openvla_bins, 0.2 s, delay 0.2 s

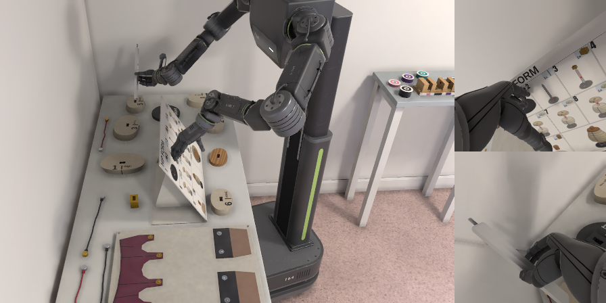R -387 -336 1919, -99 -6 13, 13 0 99, 17, tips 12 24 104, 18 53 105, 4 54 105, -10 53 103, -23 50 92. L -128 1 1460, -4 79 61, 93 -19 30, 81, tips 13 10 103, 18 -89 104, 3 -90 105, -11 -90 102, -24 -88 86. Base. Camera 1124, 4 -80 -60

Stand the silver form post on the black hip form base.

145 129 132 154 118 124 8 128 128 128 128 128 128 128 128 128 128 128 128 128 128 128 128 128 128 128 128 128 255 128 128 128 128 128 128 128 128 128 128 128 128 128 128 128 128 128 128
